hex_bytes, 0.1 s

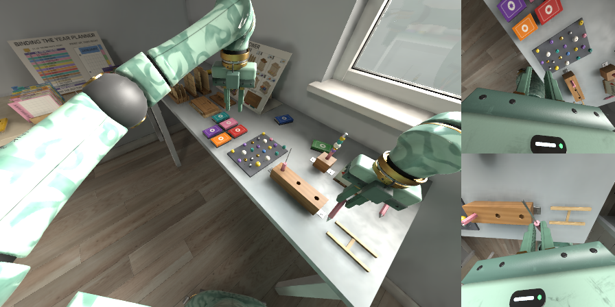R 292 369 172, -13 99 3, 76 12 -64, 12. L 10 259 428, 0 100 1, 99 0 -14, 26. Base. Camera 477, 0 74 67, 100 0 0

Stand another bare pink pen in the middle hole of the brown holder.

81177B7DC7FC8D07A0EDF800800800800800800C24800800800
